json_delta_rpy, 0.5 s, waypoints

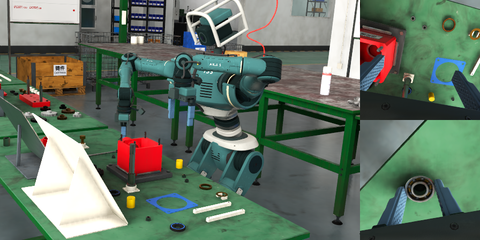R 345 -270 20, 0 1 -100, 51 86 1, 46. L 431 307 247, 0 -1 -100, 1 100 -1, 110. Base. Camera 1444 1732 654, -56 -79 -23, -82 57 6

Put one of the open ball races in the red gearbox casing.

{"right": {"position": {"x": -0.7, "y": -0.6, "z": 10.0}, "grip": 0.33}, "base": {"forward": -0.1, "left": 0.1, "turn_left": 0.0}}
